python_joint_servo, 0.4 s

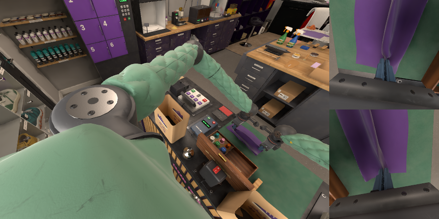R joints 76 23 -110 82 -101 63 -23, 808 -44 909, 0 1 -100, 100 -7 0, 3. L joints 83 30 -121 85 85 -55 -35, 809 155 910, 0 0 -100, -100 7 0, 3. Torso joints 941. Base. Head 55 50. Camera 113 64 1695, 36 53 -77, 82 -57 -1
right.servo_j([1.329, 0.406, -1.919, 1.427, -1.755, 1.097, -0.400])
right.gripper.move(0.003)
left.servo_j([1.454, 0.516, -2.117, 1.484, 1.491, -0.956, -0.611])
left.gripper.move(0.003)
torso.move(0.941)
base.move(0.000, 0.000, 0.000)
head.move(0.959, 0.872)

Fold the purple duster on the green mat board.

right.servo_j([1.337, 0.410, -1.919, 1.438, -1.761, 1.104, -0.381])
right.gripper.move(0.005)
left.servo_j([1.461, 0.524, -2.114, 1.496, 1.492, -0.963, -0.620])
left.gripper.move(0.004)
